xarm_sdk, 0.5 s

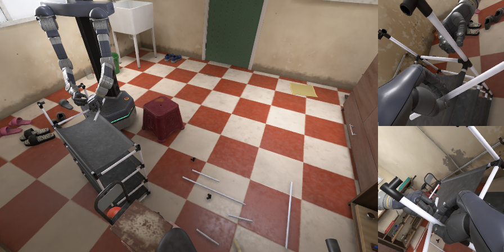R 521 205 638, 8 99 -6, 100 -8 -3, 6, tips 17 35 124, 25 56 126, 6 56 124, -10 43 56, -22 42 51. L 587 306 615, 0 1 -100, -23 97 1, 7, tips 15 -33 125, 25 -54 126, 6 -55 125, -10 -43 56, -22 -41 51. Base. Camera 1538 1025 1392, -74 -7 -67, -11 99 1
right.set_servo_cartesian([520.8, 205.1, 637.9, -150.6, -86.0, 55.8])
right.set_gripper_position(58)
right.move_thumb(16.7, 34.5, 123.8)
right.move_index(24.6, 56.0, 125.6)
right.move_middle(5.8, 56.0, 124.0)
right.move_ring(-10.5, 42.7, 56.0)
right.move_little(-22.1, 41.8, 51.0)
left.set_servo_cartesian([586.9, 306.1, 615.2, 179.7, 0.0, -166.7])
left.set_gripper_position(60)
left.move_thumb(14.9, -32.6, 125.1)
left.move_index(24.5, -53.8, 126.3)
left.move_middle(5.7, -54.9, 125.0)
left.move_ring(-9.9, -42.8, 55.7)
left.move_little(-21.6, -41.5, 51.2)
base.move(0.0, 0.0, 0.0)

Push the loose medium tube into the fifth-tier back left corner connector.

right.set_servo_cartesian([521.0, 205.0, 630.2, -150.6, -85.6, 55.7])
right.set_gripper_position(1)
right.move_thumb(18.3, 53.6, 116.8)
right.move_index(21.7, 44.7, 121.2)
right.move_middle(5.8, 50.1, 122.0)
right.move_ring(-10.6, 43.0, 55.8)
right.move_little(-21.6, 41.8, 51.0)
left.set_servo_cartesian([587.1, 306.2, 615.1, 179.7, 0.0, -166.7])
left.set_gripper_position(0)
left.move_thumb(17.4, -46.5, 121.2)
left.move_index(21.7, -44.8, 122.4)
left.move_middle(5.6, -50.7, 123.4)
left.move_ring(-10.0, -43.0, 55.3)
left.move_little(-21.0, -40.7, 51.9)
base.move(-0.1, 0.1, 0.0)
